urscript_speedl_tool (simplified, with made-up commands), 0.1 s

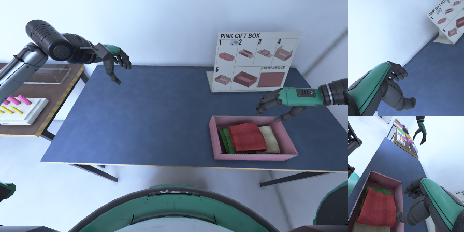R 341 388 266, -16 99 6, -92 -17 35, 50, tips 15 14 124, 21 80 125, 4 79 125, -13 79 122, -28 82 109. L -189 311 402, 10 98 14, -30 17 -94, 60, tips 15 -10 124, 21 -84 126, 4 -84 125, -13 -85 122, -28 -87 109. Base. Head 0 52. Camera 567, 0 83 56, 100 0 0

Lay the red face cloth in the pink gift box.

right: speedl(in_tool([-0.009, 0.044, -0.071, 0.15, -0.09, 0.44]), a=5)
right: rq_move(121)
right: set_thumb([0.000, 0.000, 0.000])
right: set_index([0.000, 0.000, 0.000])
right: set_middle([0.000, 0.000, 0.000])
right: set_ring([0.000, 0.000, 0.000])
right: set_little([0.000, 0.000, 0.000])
left: speedl(in_tool([0.000, 0.000, 0.000, 0.00, 0.00, 0.00]), a=5)
left: rq_move(94)
left: set_thumb([0.000, 0.000, 0.000])
left: set_index([0.000, 0.000, 0.000])
left: set_middle([0.000, 0.000, 0.000])
left: set_ring([0.000, 0.000, 0.000])
left: set_little([0.000, 0.000, 0.000])
set_base([0.000, 0.000, 0.00])
set_head([0.00, 0.00])
